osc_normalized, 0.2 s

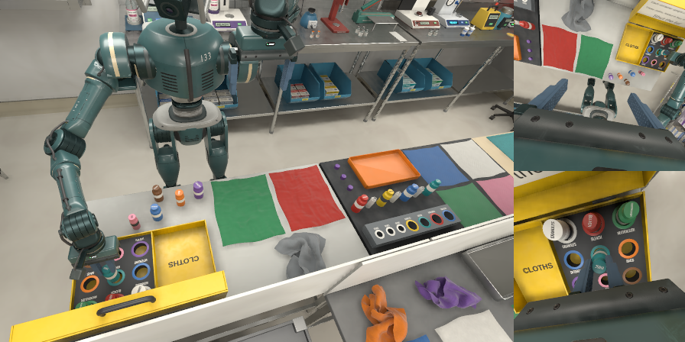R 611 -331 124, 19 0 -98, 0 -100 0, 23. L 480 115 620, 0 0 -100, 0 -100 0, 110. Base. Camera 962 -88 961, -57 28 -77, 30 95 13

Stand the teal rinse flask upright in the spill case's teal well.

[-0.002, -0.002, -0.028, 0.000, 0.000, 0.000, 0.67, 0.000, 0.000, 0.000, 0.000, 0.000, 0.000, -1.00, 0.000, 0.000, 0.000]
